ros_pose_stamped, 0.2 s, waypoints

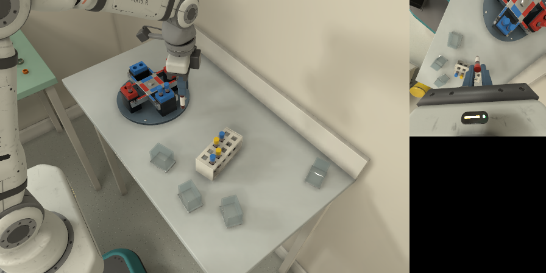R 523 134 216, 0 0 -100, 66 75 0, 14. Base. Camera 230 -432 818, 33 52 -79, 85 -53 1
pose: {position: {x: 0.5227, y: 0.1338, z: 0.2163}, orientation: {x: 0.350, y: 0.937, z: -0.001, w: 0.003}}
gripper: {position: 0.0143}
base: {forward: 0.0000, left: 0.0000, turn_left: 0.000}

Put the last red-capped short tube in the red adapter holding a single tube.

pose: {position: {x: 0.4978, y: 0.1970, z: 0.2160}, orientation: {x: 0.411, y: 0.912, z: 0.003, w: 0.002}}
gripper: {position: 0.0083}
base: {forward: 0.0004, left: 0.0000, turn_left: 0.000}
